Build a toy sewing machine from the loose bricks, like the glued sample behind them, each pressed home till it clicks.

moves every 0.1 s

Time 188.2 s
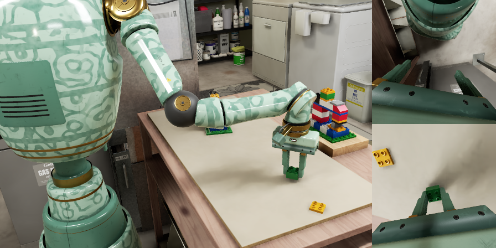C524 R562634451500600499415501553030e489579449 L394654546500600500400500509110e338602500

R485482535500493500500
R483483541500493500500e492505501
R482485544501493501500e495504502
R482486545501493501500e499501501
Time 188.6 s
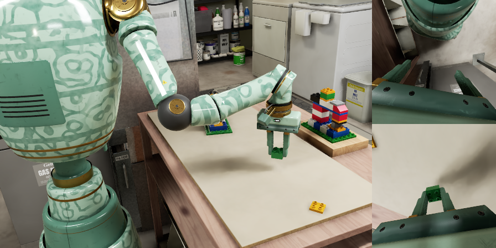C524 R554627469501600499410502544030e485581448 L394654546500600500400500509110e338602500

R482485544500493501500e502498500
R482485544501493501500e506496499
R482486545501492501500e510495499
R482486545501492500500e514494501
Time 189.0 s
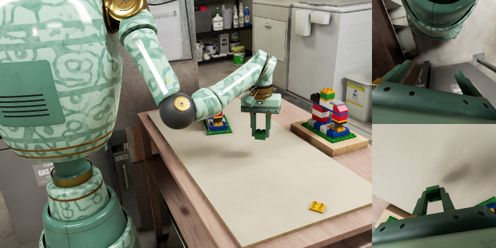C524 R546620488501600499406502534030e487580448 L394654546500600500400500509110e338602500

R482485545501493500500e519491502
R482485545501493501500e524489504
R482485545500493501500e528489508
R482485544500493501500e530488512
